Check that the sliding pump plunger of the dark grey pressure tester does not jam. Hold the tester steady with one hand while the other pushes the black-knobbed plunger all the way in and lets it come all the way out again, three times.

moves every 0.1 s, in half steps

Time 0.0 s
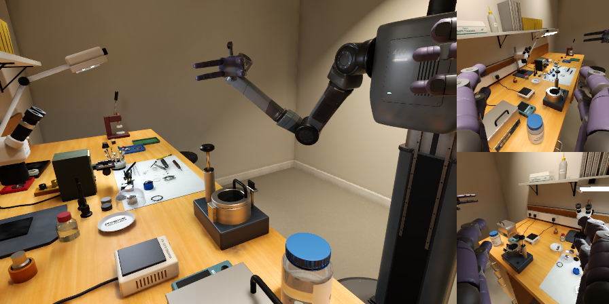C518 R493499497464507407407506537151t522413676i522587676m478587676r478413676e590570539 L559500329414507550551509586151t522588676i522412676m478412676r478588676e686562340

Rt500501500i500499500m500499500r500501500 Lt500499500i500501500m500501500r500499500
R499502492502502499500t500509500i500491500m500491500r500509500 L498506511499498498500t500491500i500509500m500509500r500491500
R499506479506504498500t500512500i500488500m500488500r500512500 L494516530500494494500t500488500i500512500m500512500r500488500
R498510465509506495500t500511500i500489500m500489500r500511500 L488530549500490489500t500489500i500511500m500511500r500489500
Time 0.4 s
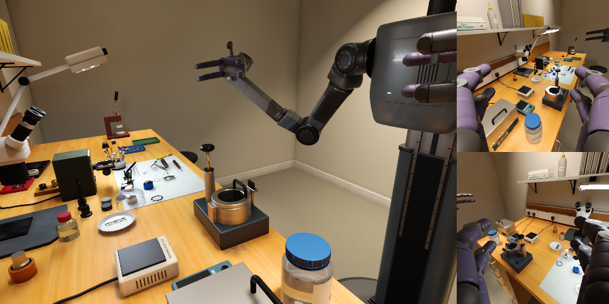C518 R493500494462510408408506539135t522423676i522577676m478577676r478423676e590570539 L558503333413510547548507587136t522578676i522422676m478422676r478578676e688563341

R497512452511508494500t500508499i500490499m500490499r500510499 L484540568500486487500t500492500i500511500m500511500r500489500
R495514446512508493500t500505500i500489500m500489500r500511500 L482546579499484485500t500495500i500504500m500504500r500496500
R496516442514508493500t500505500i500489500m500489500r500511500 L480548584498482484500t500495500i500504500m500504500r500496500
R495516440514510493500t500506500i500495500m500495500r500505500 L478552585498482482500t500502500
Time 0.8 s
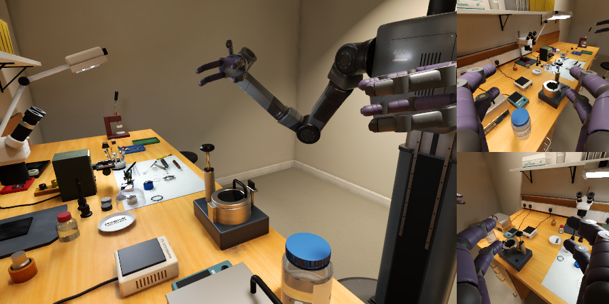C518 R491504482457521412411507545115t522430676i522565676m478565676r478435676e591569541 L553514350409521536537503593122t522570676i522429676m478429676r478571676e696563345

R494516438514510493500t500508500i500496500m500496500r500504500 L477552583499482481500t500495501i500517501m500517501r500483501
R492516439514510493500t500508500i500496500m500496500r500504500 L477552583500482483500t500500499i500503500m500503500r500497500e510486488
R492518439514510493500t500500501i500493500m500493500r500507500 L475554584499482481500t500496500i500504500m500504500r500496500e492492484
R490518440515510494500t500512501i500475499m500475499r500525499 L473556583499482481500t500499499i500494499m500494499r500506499e472496481
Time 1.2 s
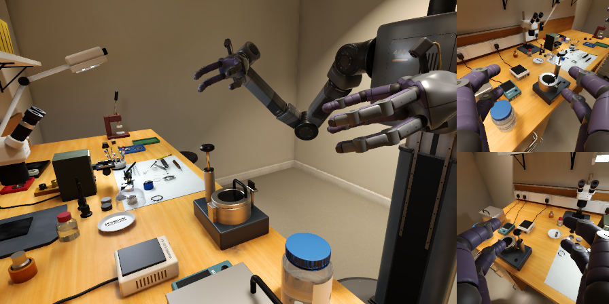C518 R490509468452533419415507552103t522436677i522559676m478559676r478441676e589565546 L548526368408533523524499597113t522568676i522436677m478436677r478564677e699560343

R491518441515510494500t500502500i500499500m500499500r500501500 L470556581498484482500e452508486
R491518441514510493500t500505499i500497500m500497500r500503500 L469558578498484482500e434522499
R489520440516510492500t500497499i500512500m500512500r500488500 L468556576499482481500e418534515
R487522441514510493500e455466510 L466558575499482481500e409540530
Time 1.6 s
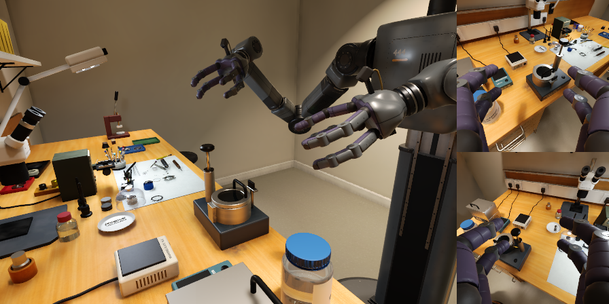C518 R487513455449545427420504559095t522441676i522556676m478556676r478444676e582559550 L542539385411545510510498599115t522567676i522433676m478433676r478567676e686565343

R487522443514510493500t500498500e451466505 L463560573499482481500e405542542
R487520447512510493500 L462556565499484481500e412536545
R487518454511508494500 L465548556498486484500e422522537
R487518460511506494500 L467544549499488485500e424494496
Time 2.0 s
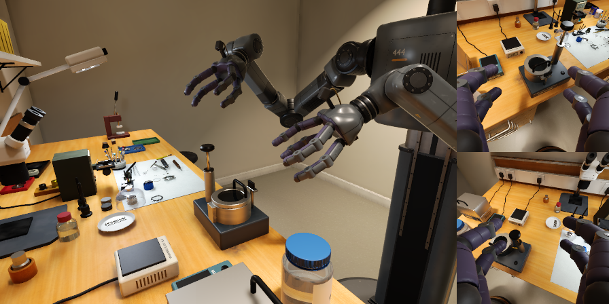C518 R484519445447554435424503565100t522440676i522560676m478560676r478441676e572551551 L534551398417555499498499600116t522567676i522433676m478433676r478567676e668572352

R489516464511506494500 L467542538500490487500e421462448
R486516469509506497500 L467540525500490489500e421442429
R488516473508504497500 L468538516500490489500e425440440
R489514476505504496500 L468532512501492491500e438454465
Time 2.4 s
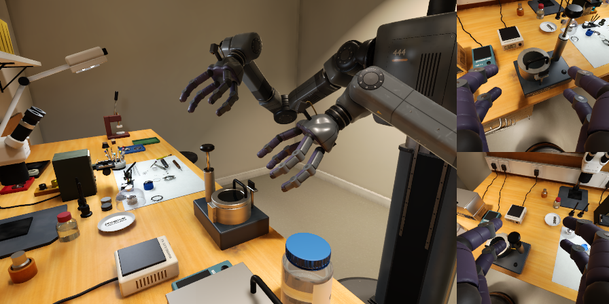C518 R481522438446560442427501568100t522440676i522560676m478560676r478440676e564546549 L526560403422561492489500599116t522567676i522433676m478433676r478567676e650562341

R489512483506504498500 L470526507501494491500e453470483
R493508492504502499500 L482516502e472484493
R499502496 Le490494497
L503500501500500500500
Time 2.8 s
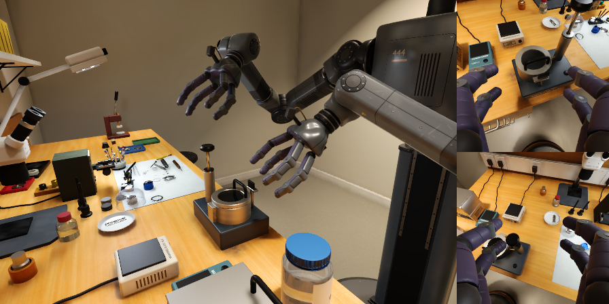C518 R480524436446562444428500569100t522440676i522560676m478560676r478440676e561545547 L523563404424564490487500599116t522567676i522433676m478433676r478567676e644558339

L503498501
hold
L498500501
R497504497 L484512497
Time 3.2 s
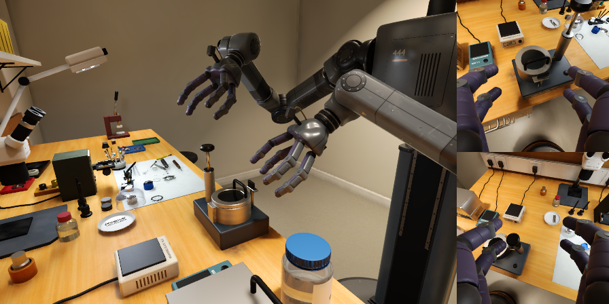C518 R480524436446562444428500569100t522440676i522560676m478560676r478440676e561545547 L523563404424564490487500599116t522567676i522433676m478433676r478567676e643558339

R493506492 L466526495e489492498
R490508489 L450538493500502500500e480486497
R486512486 L442544492e476486498
R484516485 L442546492e475490503
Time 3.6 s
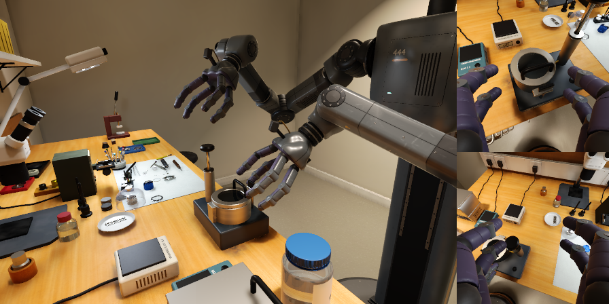C518 R477526434446562444428500569100t522440676i522560676m478560676r478440676e560545545 L512572403424564490487500599116t522567676i522433676m478433676r478567676e639556339

R486518484 L449542493t500494500i500503500m500503500r500497500e475490503
R487520488 L457534494t500486500i500511500m500511500r500489500e480492503
R490520489 L466526495t500486500i500512500m500512500r500488500e484494504
R490522489 L478522498t500492500i500512500m500512500r500488500e490496502
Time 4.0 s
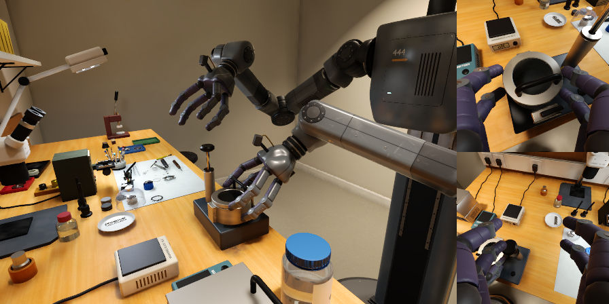C518 R474531431446562444428500569100t522440676i522560676m478560676r478440676e559547543 L503579402424564490488500599095t522556676i522442676m478443676r478557676e634555340

R492524490 L484514497t500508500i500505500m500505500r500495500
R493524492 L490508497t500497501i500516500m500514500r500486500
R496522495 Lt500482499i500534496m500533496r500467496
R497518499 Lt500465495i500551488m500551488r500449488
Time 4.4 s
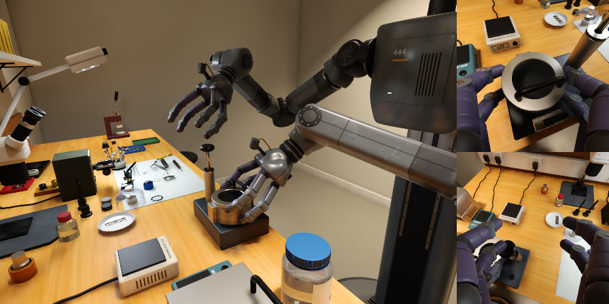C518 R473536429446562444428500569100t522440676i522560676m478560676r478440676e560548543 L501580401424564490487500599091t522556676i522446676m478447676r478555676e633554340

R498514501 Li500550488
R498508501
Lt500471496
hold
hold
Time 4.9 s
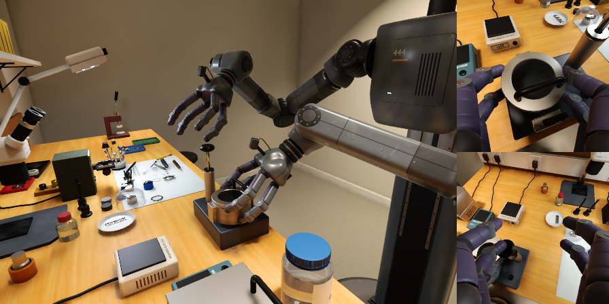C518 R473537429446562444428500569100t522440676i522560676m478560676r478440676e561549543 L501580401424564490487500599090t522555676i522446676m478447676r478554676e633554341

R500514500 L498504501
R500532500 L498506501
R500548500 L498510501e502496495
R498558501 L498512501e502494493
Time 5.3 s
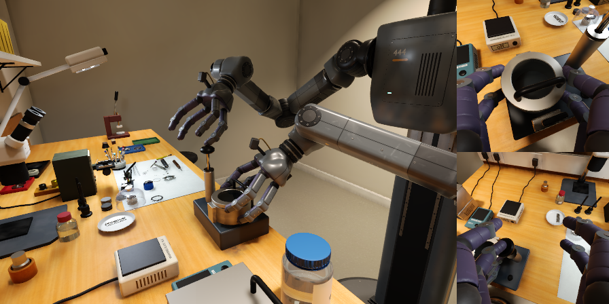C518 R473542429445562443428500569100t522440676i522560676m478560676r478441676e563550544 L501580401424564490487500599090t523555676i522446676m478447676r478554675e633554340

R498568501
R498568501r500499500 L498512501
R498560501504500500500e518514504
R498548501e515512499
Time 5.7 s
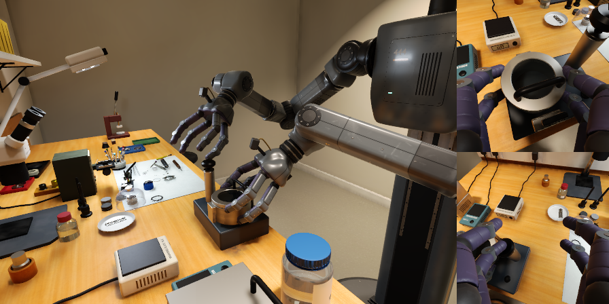C518 R473552430446561442428502570100t522440676i522560676m478560676r478441675e568553546 L501580401424564490488500599090t523555676i522446676m478447676r478554675e633553340

R497536499r500499501e507506502
Rr500499501
hold
Rr500498502
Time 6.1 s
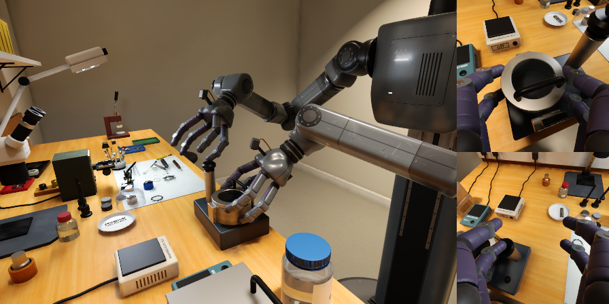C518 R473553430446561441429504570100t522440676i522560676m478560676r478440675e569554546 L502580401424564490488500599090t523555676i522446676m478447676r478554675e633553340

R497528499
R497510499
R497486499
R496456500
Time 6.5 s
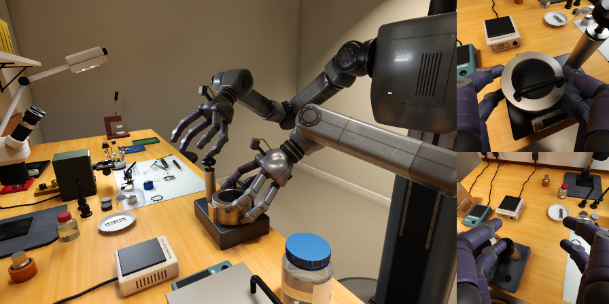C518 R473549430446562442428503570100t522440676i522560676m478560676r478440676e567552545 L502580401424564490488500599090t523555676i522446676m478447676r478554675e633553339

R496440500e470482488
R497444497
R497458497
R497476499
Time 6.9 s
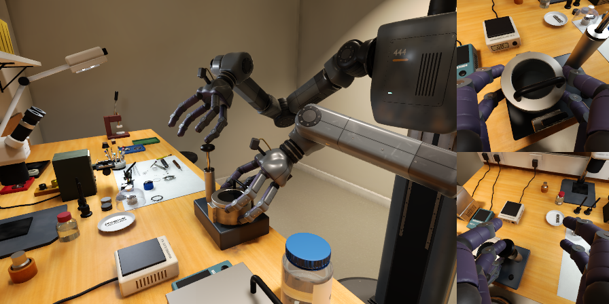C518 R473538429446562444428500570100t522440676i522560676m478560676r478439677e561549543 L501580401424564490488500599090t523555676i522446676m478447676r478554675e633553339

R498494501r500500499
R498514501r500501499
R497532499
R497548499e521516505
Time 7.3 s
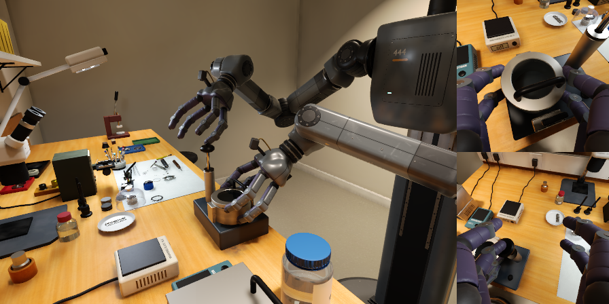C518 R473541430445562444428500570100t522440676i522560676m478560676r478440676e562549544 L501580401424564490488500599090t523555676i522446676m478447676r478554675e633553340

R498562501e525520506
R498570501e527518509
R497570499e524514508
R497560499e519510506
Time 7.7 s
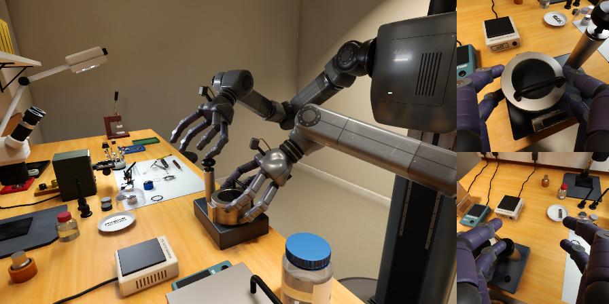C518 R473552430446561443428502570100t522440676i522560676m478560676r478440675e567553545 L501580401424564490488500599090t523555676i522446676m478447676r478554675e633553340

R497550499e514508503
R497538499r500500501
R497532499
R497514499
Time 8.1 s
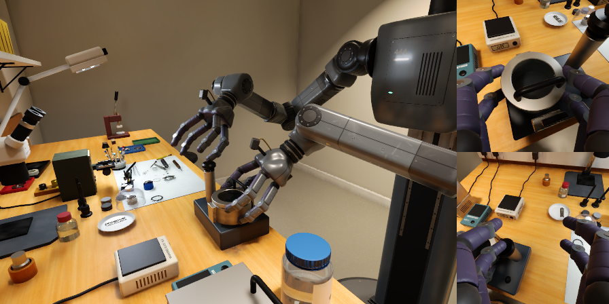C518 R473553429446561442429504570100t522440676i522560676m478560676r478440675e569554545 L502580401424564490488500599090t523555676i522446676m478447676r478554675e633553340

R496488500r500500502
R496456500
R496438500e468482488
R497442499
